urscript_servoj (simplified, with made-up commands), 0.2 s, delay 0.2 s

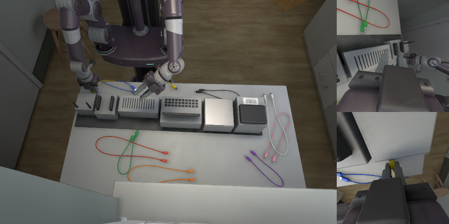R joints 10 4 22 130 1 23 -9, 310 -230 48, 0 0 -100, -2 -100 0, 13. L joints 6 -5 26 114 73 53 -69, 425 53 216, 34 -74 -58, -33 -67 66, 25. Torso joints 617. Base. Camera 918 227 1139, -41 -4 -91, -4 100 -2
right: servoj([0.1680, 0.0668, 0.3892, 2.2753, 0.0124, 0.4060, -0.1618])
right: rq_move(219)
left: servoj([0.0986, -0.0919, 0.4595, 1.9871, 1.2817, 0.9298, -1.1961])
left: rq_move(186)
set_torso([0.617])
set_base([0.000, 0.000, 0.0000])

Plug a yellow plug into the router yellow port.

right: servoj([0.1605, 0.1033, 0.3797, 2.2264, 0.0124, 0.4275, -0.1546])
right: rq_move(255)
left: servoj([0.0985, -0.0908, 0.4600, 1.9858, 1.2823, 0.9301, -1.1973])
set_torso([0.618])
set_base([0.000, 0.000, -0.0001])
